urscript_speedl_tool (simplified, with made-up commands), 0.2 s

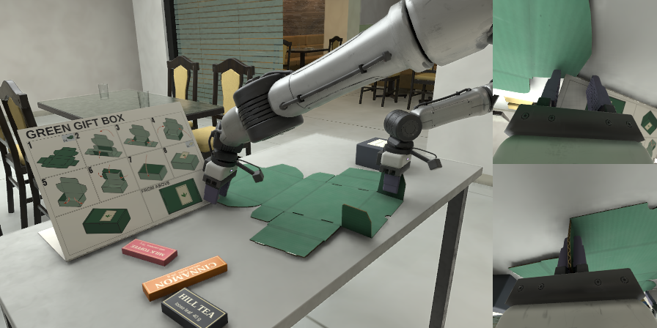R 384 424 978, -8 100 -1, -60 -5 -79, 2. L -97 427 975, -26 96 12, -42 0 -91, 45. Base. Camera 458, -1 33 94, 100 3 0

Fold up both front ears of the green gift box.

right: speedl(in_tool([0.000, 0.000, 0.000, 0.00, 0.00, 0.00]), a=5)
right: rq_move(248)
left: speedl(in_tool([0.000, 0.000, 0.000, 0.00, 0.00, 0.00]), a=5)
left: rq_move(138)
set_base([0.000, 0.000, 0.00])
